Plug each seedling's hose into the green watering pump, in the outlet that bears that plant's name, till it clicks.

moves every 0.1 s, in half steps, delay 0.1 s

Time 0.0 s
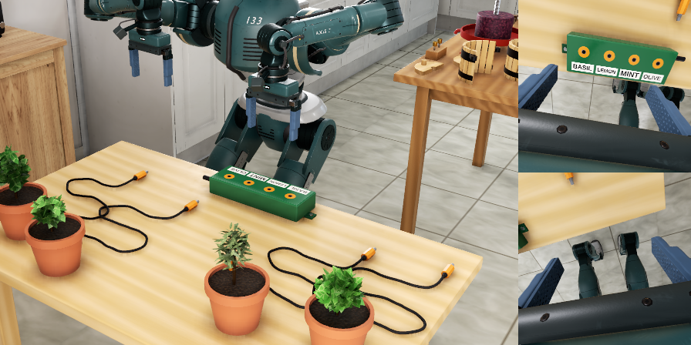C527 R431660698501600500421500561110e387625756 L509667627500600501421499561110e574606666

hold
B500501500
B500504500
B501508501
B502512502
B502515502
B502519502
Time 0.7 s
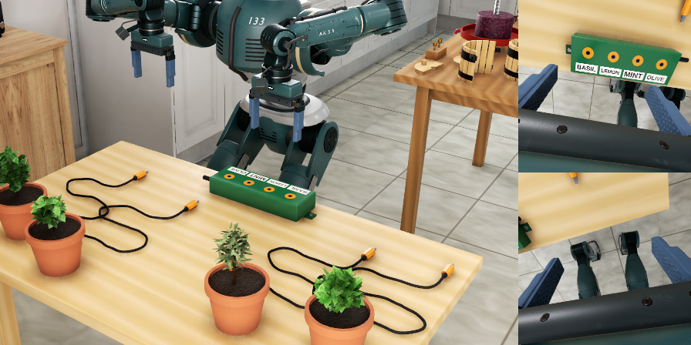C527 R433660696501600500421501561110e390625754 L512667625500600501420499561110e577606664

B503522502
B503525503
B504528503
B504531503
B504533504
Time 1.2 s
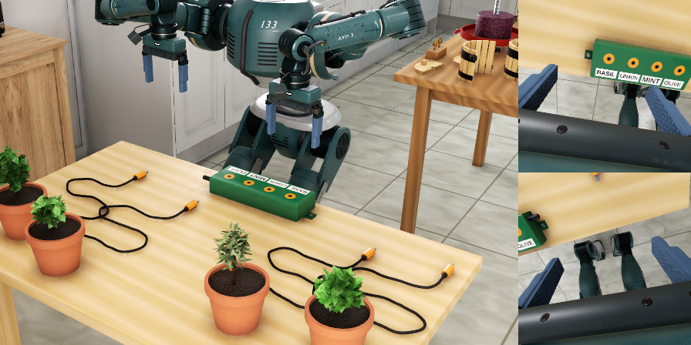C527 R443660686501600500420501560110e399625744 L522667616500600501420499560110e587606656

B504534504
B504536504
B505537504
B505538504
B505538504
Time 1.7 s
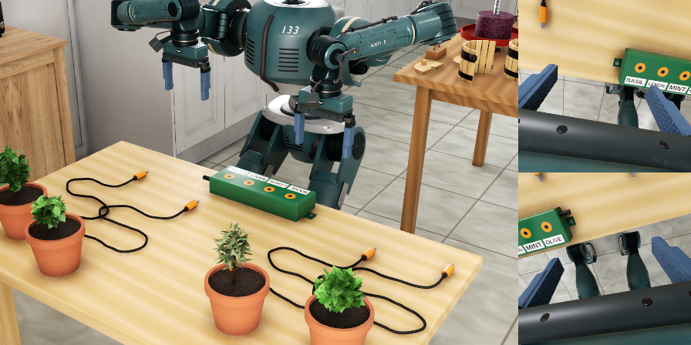C527 R458660672501600500419500559110e413625729 L539667603500600501419499559110e602606643

B504538505
B504538505
B505537504
B505536504
B504534504
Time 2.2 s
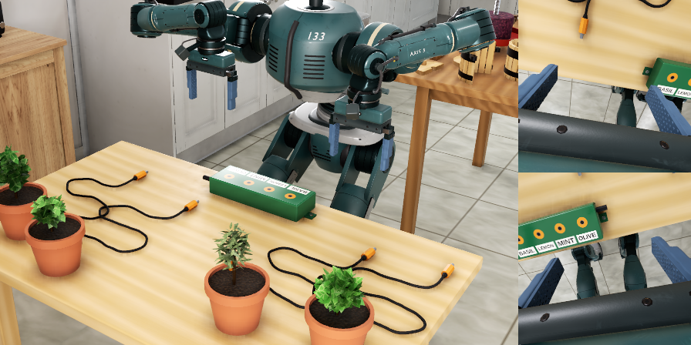C527 R475660656501600500418500557110e429625712 L557667589499600501418499557110e619606630

B504532503
B504529503
B503527503
B503524503
B503521502
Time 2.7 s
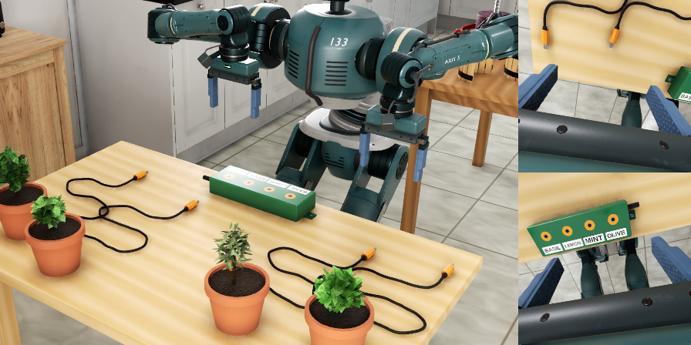C527 R488660644501600500417500556110e442625699 L571667577500600501417499556110e634606620

B502518502
B501514502
B501510501
B501506501
hold
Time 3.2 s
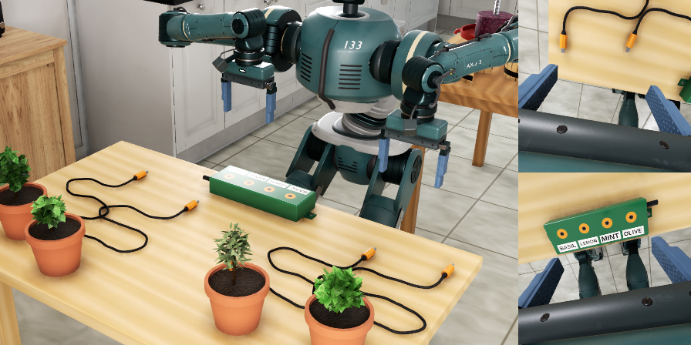C527 R496660637500600500417500556110e449625692 L579667572499600501417499556110e641606614

hold
hold
R491510496503500497460e497496505
R480522493507500496460e494496510
R466534490509500494460e495504505
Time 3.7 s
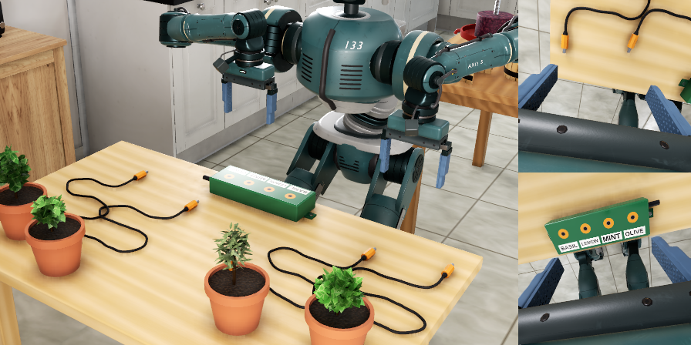C527 R496661636501600501417501556108e449624692 L580667571499600501417499556110e642606614

R459544486511498493460e492524502
R448554482513498493460e493534498
R439564480515500492463
R437568479513500493500
R436568477513498493500
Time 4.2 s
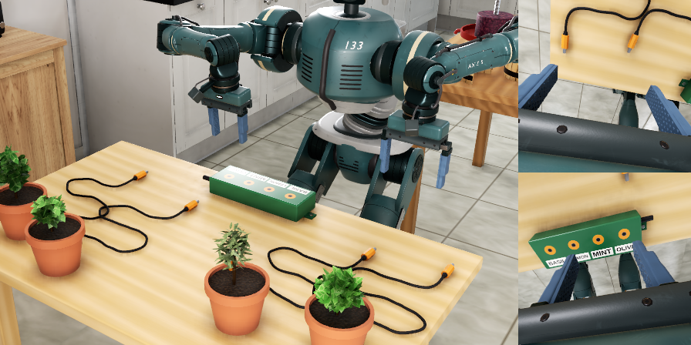C527 R483674632508599512417500555063e447631693 L580667571500600501417499556110e642606614

R439568478513498493500
R441568480513500493500
R448566482513500493500
R457562484511500493500
R470554489511498493500
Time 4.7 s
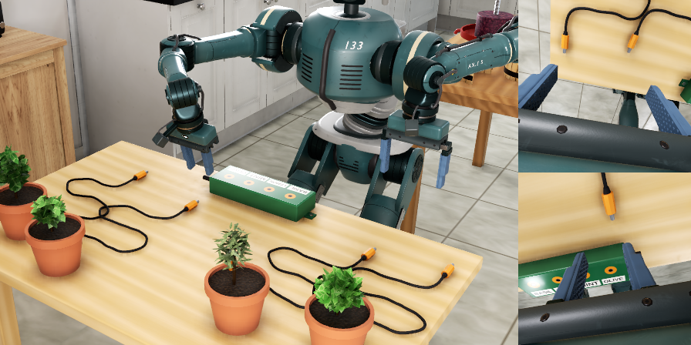C527 R467692627516596524416500555044e450641688 L580667571500600501417499556110e642606614

R482544494513498495500
R491532496511500495500
R496522499507500496500
R498512500
hold
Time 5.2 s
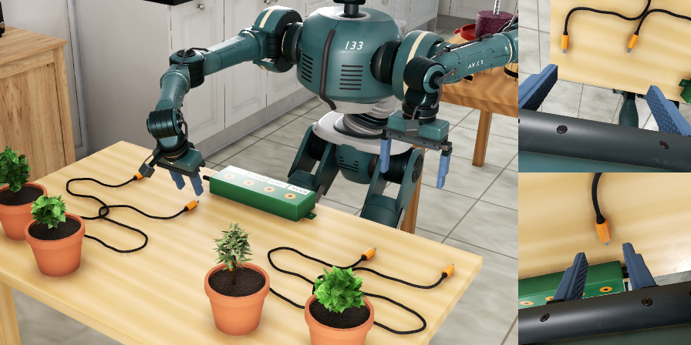C527 R462703625522591534416500554044e457647681 L580667571500600501417499556110e642606614

hold
R500500500
hold
R500510500
R498528500500498500500
R498542500
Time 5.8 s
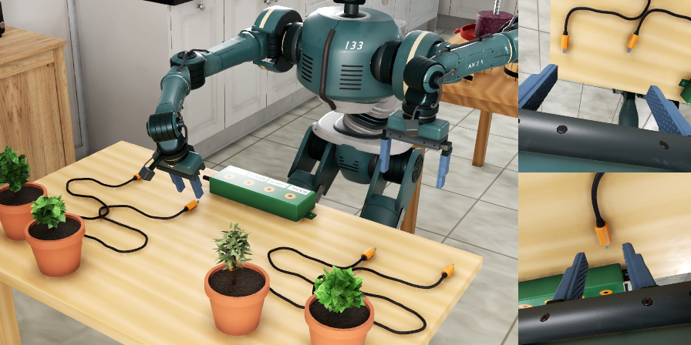C527 R462705625522591534416500554044e457648681 L580667571500600501417499556110e642606614

R498546500
R500538500
R500528500
R500518500
hold
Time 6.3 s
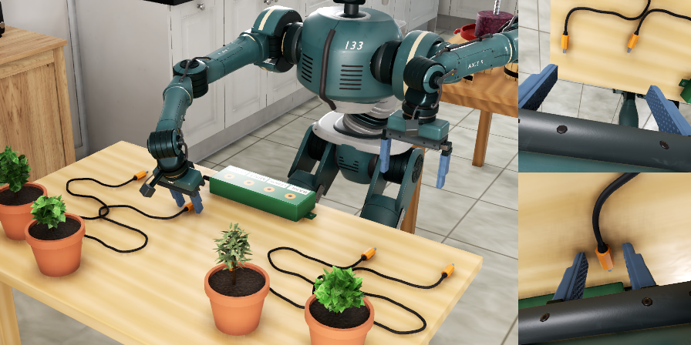C527 R462715625522591534415500553044e459653680 L580667571500600501417499556110e642606614

hold
R500504500500500500460
R500504500500500500460
R498504500500500502460
R497504503500500502467
